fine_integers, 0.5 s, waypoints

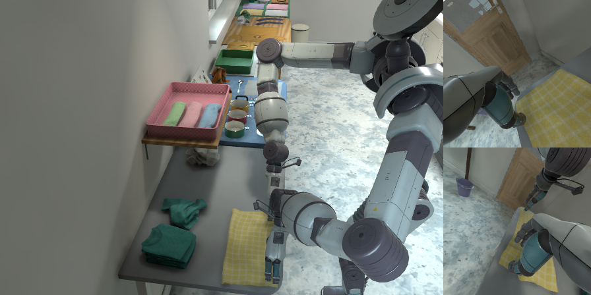R 424 107 790, 2 5 -100, 3 100 5, 52, tips 21 22 153, 30 94 154, 6 93 155. L 424 400 791, 0 1 -100, -3 -100 -1, 50, tips 21 -22 153, 30 -93 155, 5 -93 154. Base. Camera 456 1285 1892, 13 -82 -56, -99 -15 -1
42449,10695,79009,516,31259,714,5167,2086,2171,15345,3042,9439,15447,552,9317,15489,42394,40045,79100,-31317,510,-14,5031,2118,-2249,15340,2960,-9346,15476,544,-9295,15436,0,0,0

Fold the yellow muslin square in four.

42275,11163,75955,509,31294,377,5017,2144,2281,15345,2993,9331,15452,552,9327,15484,41871,39911,76063,-31323,510,-12,5032,2143,-2260,15343,2947,-9355,15472,548,-9306,15432,12,-1,1
